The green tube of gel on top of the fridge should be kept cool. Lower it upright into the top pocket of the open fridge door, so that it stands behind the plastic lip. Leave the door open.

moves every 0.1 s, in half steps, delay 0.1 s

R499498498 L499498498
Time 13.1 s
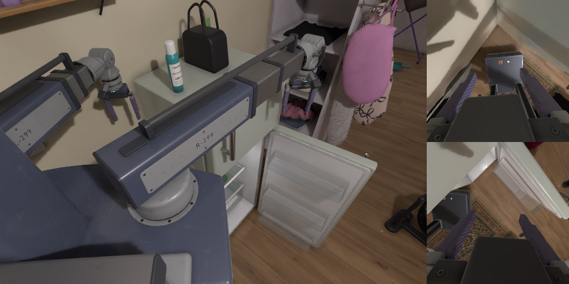C546 R569639421500600500600500504080e552577402 L405639421500600500600500504080e400577396

R499498503503498501500
R502498508507496501500
R504496518516492501500
R504494527525488501500
R505490533532486502500
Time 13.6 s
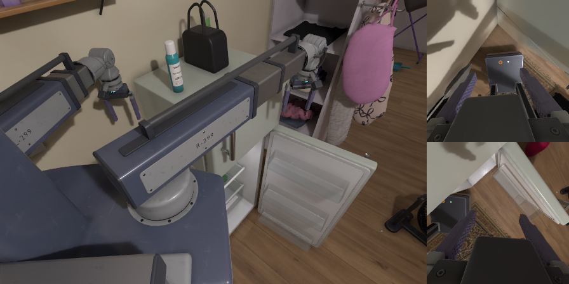C546 R570639424499600510600500509080e553577400 L405639421500600500600500504080e400577396

R505484538535484503500
R504480540536482505500
R503476539535482508500
R501470539535482508500
R500466538536484509500
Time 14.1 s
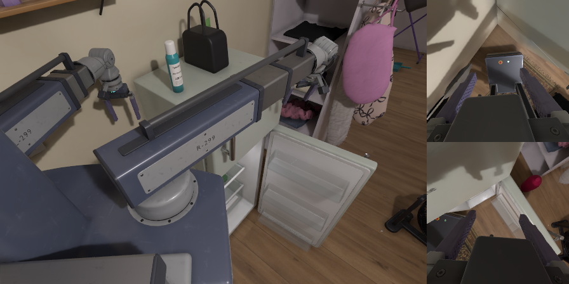C546 R571635433492593535597500523080e557577395 L405639421500600500600500504080e400577396

R497462539536484509500
R494458538534482510500
R492454539533482513500
R490450540533482513500
R487446542533484513500
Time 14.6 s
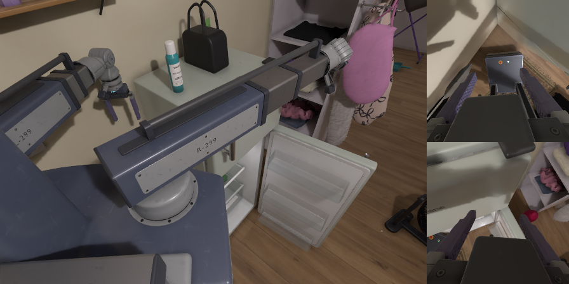C546 R570626443476578558593500537080e564577391 L405639421500600500600500504080e400577396

R481444544532482516500
R475442550530482517500
R470442557528482516500
R458444565525482515500
R449448574523480516500
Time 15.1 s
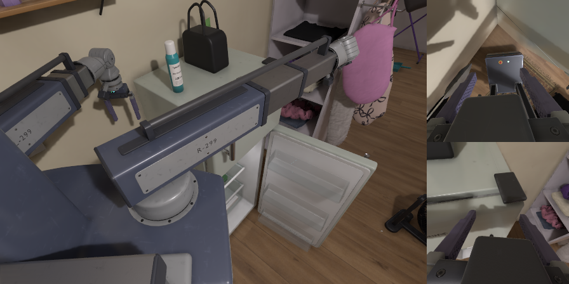C546 R565612456458557571586500551080e571577395 L405639421500600500600500504080e400577396

R440452578520482513500
R435458582517482512500
R431466582513484509500
R429472583511484508500
R425476585508484507500
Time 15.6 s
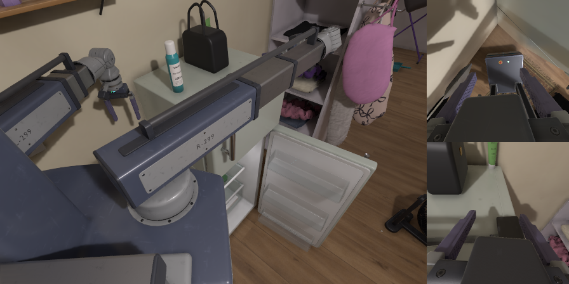C546 R549603477442541570577500564080e569577413 L405639421500600500600500504080e400577396

R427480584507486505500
R426484582504486505500
R426488582504486503500
R425490583502484504500
R425494583501486502500
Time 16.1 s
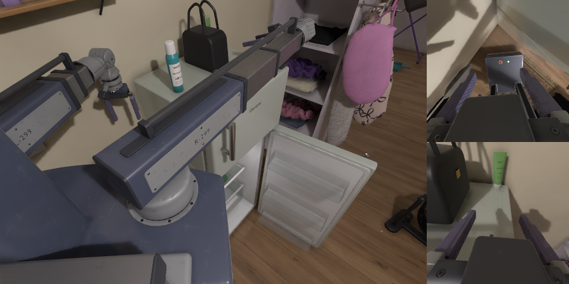C546 R531599499431536563568500574080e560577436 L405639421500600500600500504080e400577396

R425500583500486500500
R426504580498486496500
R430506576498486496500
R436506569498488496500
R451504550498492496500
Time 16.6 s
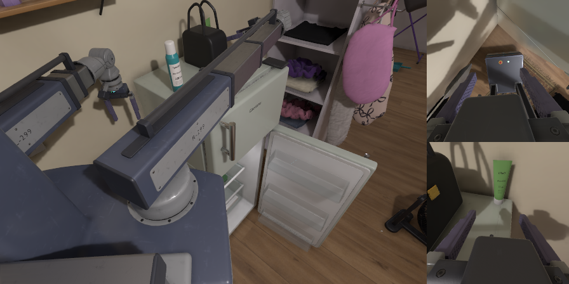C546 R513601520424538554558500582080e549577462 L405639421500600500600500504080e400577396

R466504532
R485500514499498498500
hold
hold
hold
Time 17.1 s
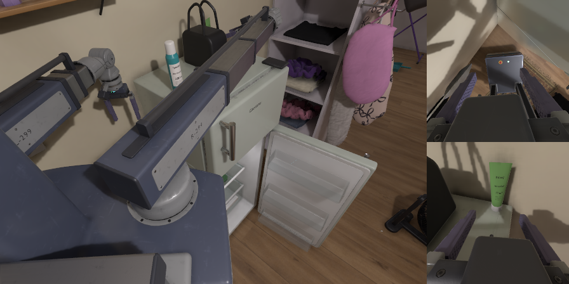C546 R507602526423539551555500584080e544577472 L405639421500600500600500504080e400577396

R499498498
R499498498500500500489
R492496502
R481496507
R462496518
R445496529
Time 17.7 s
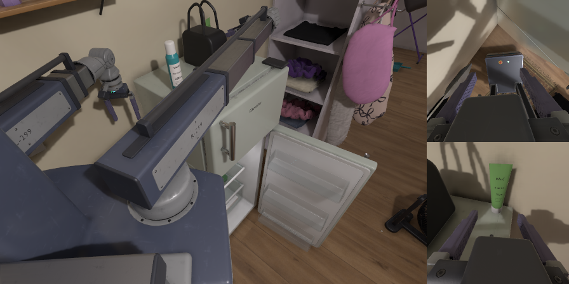C546 R504602527423539551555500583070e543577472 L405639421500600500600500504080e400577396

R435496536
R434496538
R441496535
R451496528
R465496519
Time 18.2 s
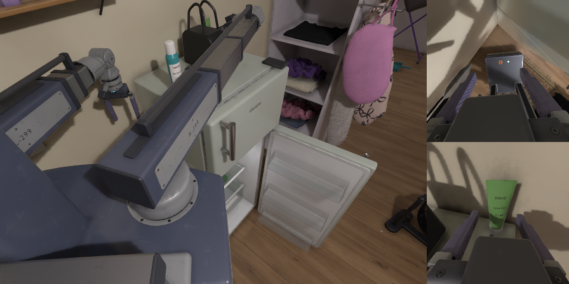C546 R489602537423539551555500584069e530577481 L405639421500600500600500504080e400577396

R477496511
R487496506
hold
hold
hold
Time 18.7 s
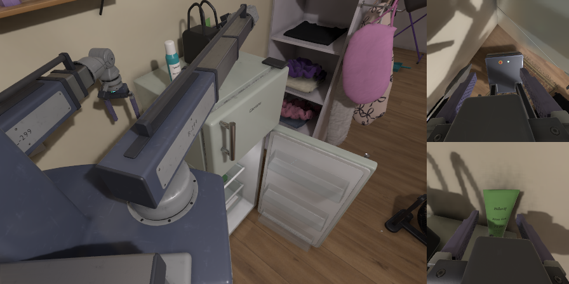C546 R485601540423539551555500584069e525577484 L405639421500600500600500504080e400577396

hold
hold
R500496496
R501496493
hold
hold
R499496498500500500500
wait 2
R496496502
R495496504500500500496
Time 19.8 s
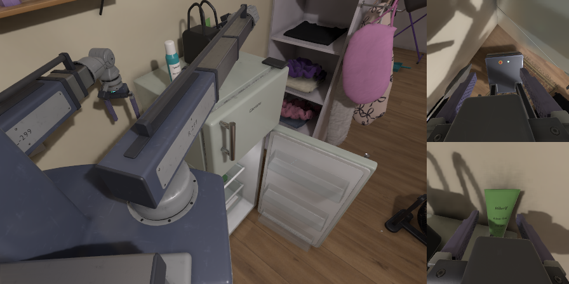C546 R485601539423539551555500583069e525577483 L405639421500600500600500504080e400577396

R494496505
R495496503
hold
R499496498500500500496
R499496498500500500496
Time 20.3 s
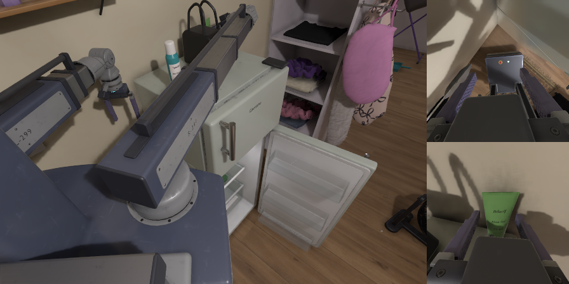C546 R484601541423539551555500583065e524577485 L405639421500600500600500504080e400577396

R499498498502500499496
R501498497502500499496
R501496497500500500496
R501496497500500500496
R499496498500500500496
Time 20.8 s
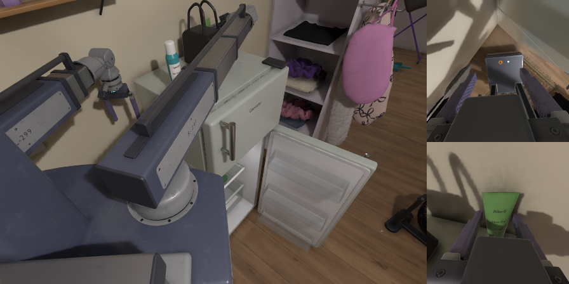C546 R484601541423539551555500583053e524577485 L405639421500600500600500504080e400577396

R499498498500500500496
R499498498500500500496
R500498496500500500496
R500496496500500500496
R501496497500500500496
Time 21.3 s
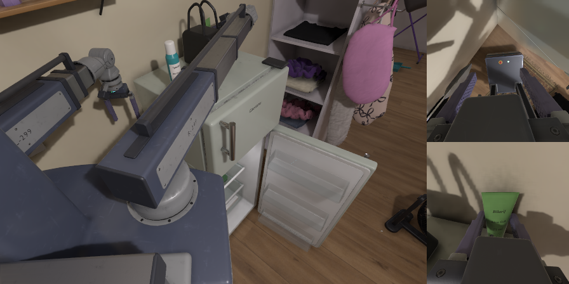C546 R484601541423539551555500584045e524577485 L405639421500600500600500504080e400577396

R499496498500500500496
R499496498500500500496
hold
R501492497501500502496
R504482494504500505500
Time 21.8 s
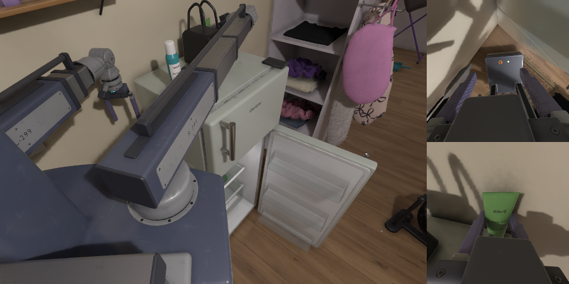C546 R484601541423539551555500584041e524577485 L405640421500600500600500504080e400577396

R517470485508504512505
R536456469512508516500
R557452452512514516500
R571462439511520513500
R581476432506526508500
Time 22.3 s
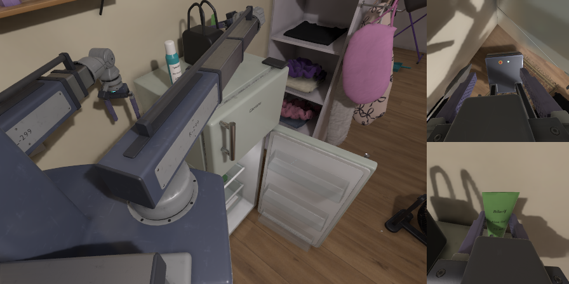C546 R492594534423526559561500579041e530577476 L405640421500600500600500504080e400577396

R581488430502528504500
R583494429501528502500
R583496429500528500500
R583496429502528499500
R585494428502528499500
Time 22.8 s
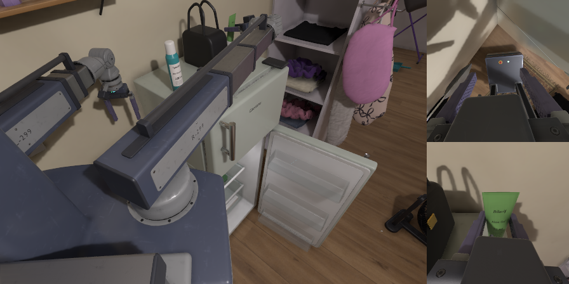C546 R513592517439523576578500563041e539577450 L405639421500600500600500504080e400577396

R584494426501528502500
R582492427501528502500
R582494427503528501500
R583494429502528499500
R584494426500528500500
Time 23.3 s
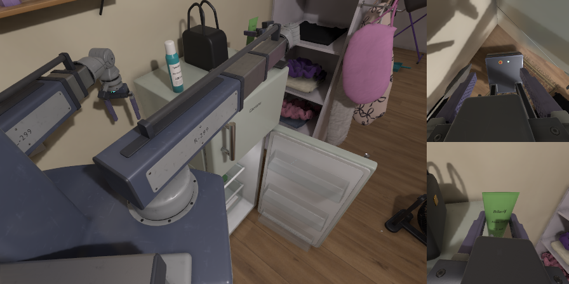C546 R535591499459522589591500542041e545577425 L405639421500600500600500504080e400577396

R582494425501528502500
R582496425500528500500
R581498423500528500500
R581500423500528500500
R581502423497530499500
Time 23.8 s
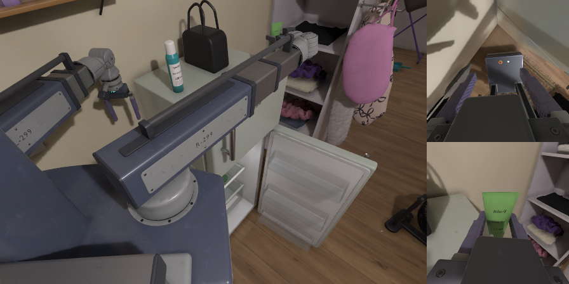C546 R556590480482521596598500518041e550577403 L405639421500600500600500504080e400577396

R581504423497530499500
R578506422496530500500
R578508422496528500500
R577510421496528500500
R577510421494530501500
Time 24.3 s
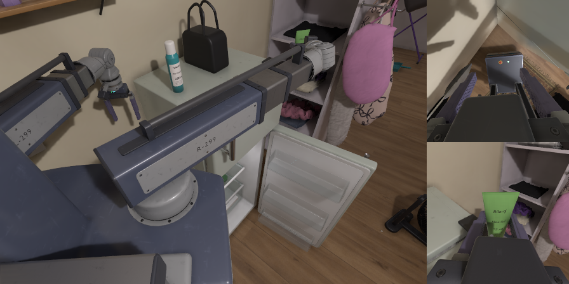C546 R576592460507524597600500493041e552577385 L405639421500600500600500504080e400577396

R577512421494530501500
R576514419492530502500
R574514420492530502500
R574514420492530502500
R574514418492530502500
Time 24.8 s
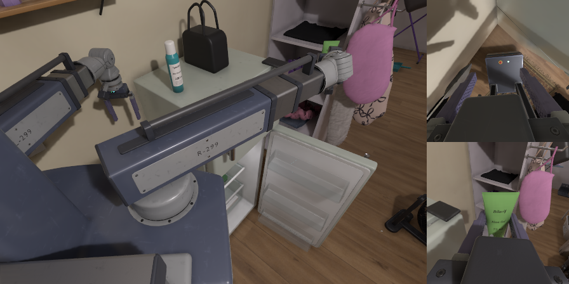C546 R595596440530530590595500468041e555577371 L405639421500600500600500504080e400577396

R575514415493530503500
R573514416493530503500
R570512420493528503500
R561512428495526503500
R547508442495520503500
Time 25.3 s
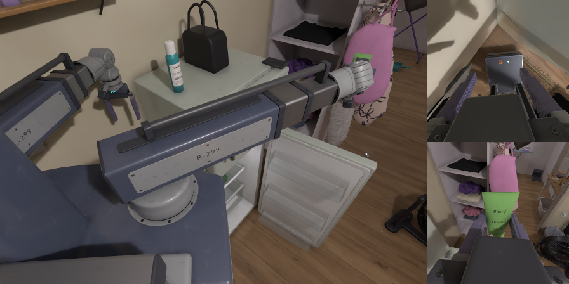C546 R614600419551536578584500446041e559577360 L405639421500600500600500504080e400577396

R531506458496514502500
R519502475498508501500
hold
R501498497500502500500
hold
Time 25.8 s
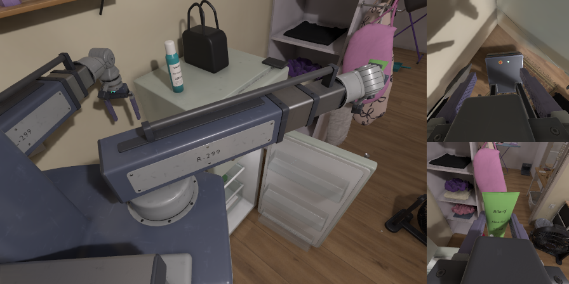C546 R620601412557539573579500438041e562577356 L405639421500600500600500504080e400577396

hold
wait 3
R496498502
hold
hold
hold
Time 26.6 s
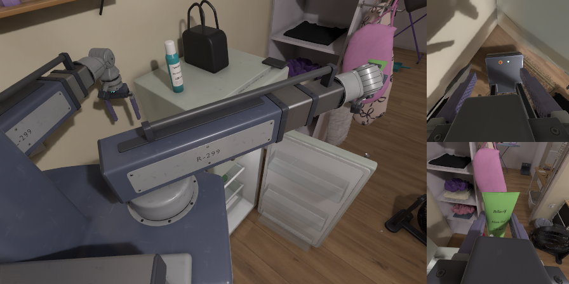C546 R620601412557539572578500438041e561577356 L405639421500600500600500504080e400577396

L500500500
R499502498 L500504500
R499510498e500512500 L498512501e500512500
R499518498e500520500 L497520499e500520500
R498524501e500526500 L497526499e499526498
R498532501e500534500 L499532498e500534500
R498538501e500540500 L500538500e500540500
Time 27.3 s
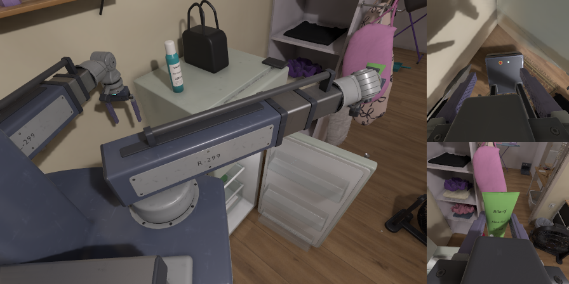C546 R620605412557539572578500438041e561580356 L405643421500600500600500504080e400580396

R499544498e500544500 L500546500e500544500
R499550498e503546501 L499552498e500546500
R499556498e503548501 L499558498e499548498
R499556498e504548503 L499560498e500548500
R498552501e501546502 L498558501e500546500
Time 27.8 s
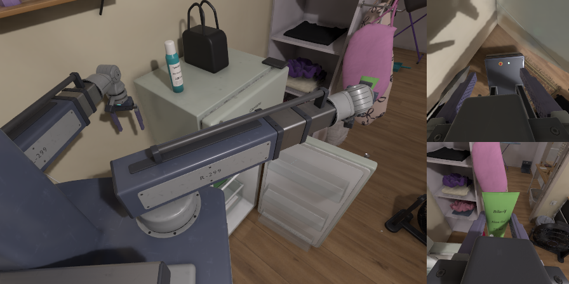C546 R620617412557539572578500438041e561592356 L405654421500600500600500504080e400592396

R498552501e501546502 L498558501e500546500
R497552499e501546502 L498560501e500546500
R499552498e500548500 L499560498e500548500
R499550498e500548500 L499558498e499548498
R499548498e500546500 L499558498e500546500
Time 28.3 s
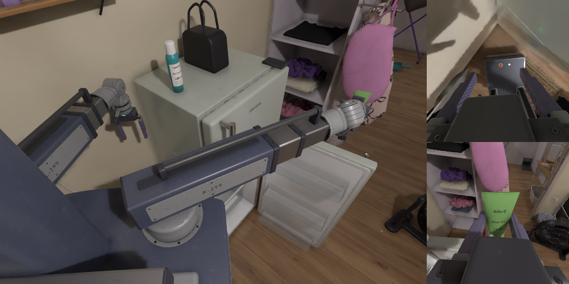C546 R620630412557540572578500438041e562604356 L405667421500600500600500504080e400604396

R497548499e500546500 L500558500e500546500
R499550498e500548500 L500558500e500548500
R500552500e501548502 L500560500e500548500
R500552500e501548502 L497560499e500548500
R498552501e501548502 L497560499e499548498
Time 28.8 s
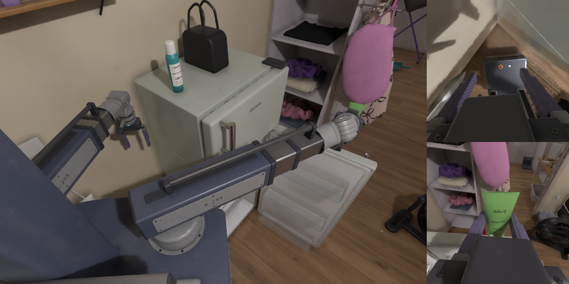C546 R620642412557540572578500438041e562617356 L405679421500600500600500504080e400617396

R497552499e500546500 L497560499e500546500
R497550499e500548500 L500558500e500548500
R499550498e500548500 L500558500e500548500
R499550498e500548500 L500560500e500548500
R499552498e502548499 L499560498e500548500
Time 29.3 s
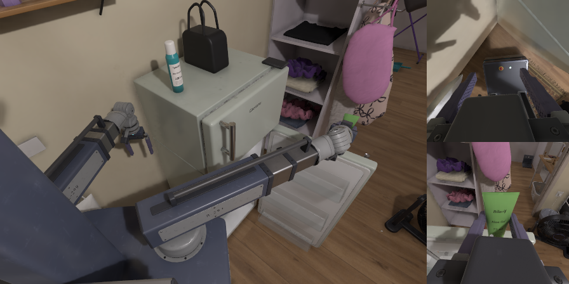C546 R620656412557540572578500438041e562632356 L405693421500600500600500504080e400632396

R499552498e500548500 L499560498e499548498
R500552500e501548502 L499560498e500548500
R500550500e501548502 L500560500e500548500
R498550501e500548500 L498558501e500548500
R497548499e500548500 L498558501e500548500
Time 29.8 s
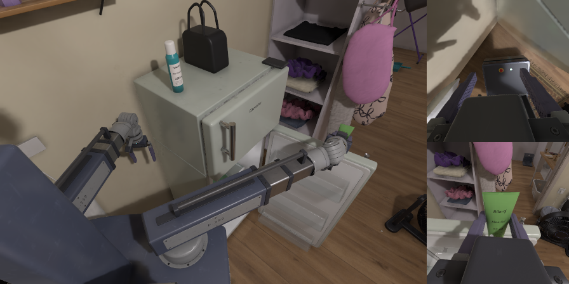C546 R620667412557540572578500438041e562642356 L405704421500600500600500504080e400642396

R497550499e500548500 L499560498e500548500
R499552498e500548500 L499560498e500548500
R500552500e503546501 L499560498e500546500
R500550500e500548500 L498558501e500548500
R499550498e500548500 L500560500e500548500
